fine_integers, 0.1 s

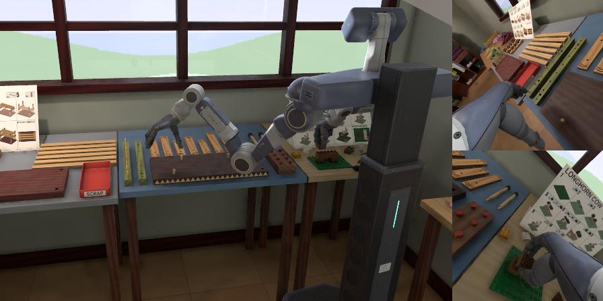R 400 -104 90, -1 1 -100, 98 -18 -1, 25, tips 16 27 124, 25 67 125, 6 68 125, -10 43 56, -22 42 51. L 434 581 166, 0 0 -100, -50 -87 0, 96, tips 15 12 123, 21 -106 124, 4 -106 125, -13 -107 122, -28 -104 102. Base. Camera -1063 969 804, 85 -36 -39, -38 -92 3
39996,-10361,9015,-24061,-20017,54,2534,1636,2715,12398,2454,6731,12500,618,6767,12451,-993,4277,5551,-2199,4195,5065,43366,58085,16614,30301,-8113,16,9600,1504,1199,12308,2110,-10567,12423,401,-10620,12530,-1255,-10690,12154,-2815,-10437,10222,0,0,0

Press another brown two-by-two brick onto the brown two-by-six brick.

39995,-10361,8175,-24023,-20029,32,1089,2088,6234,10887,2158,4781,11815,534,5121,11758,-1004,4299,5519,-2163,4195,5067,43366,58049,16634,30304,-8115,21,9600,1501,1197,12309,2112,-10564,12424,401,-10618,12530,-1257,-10691,12154,-2817,-10435,10223,6,5,0
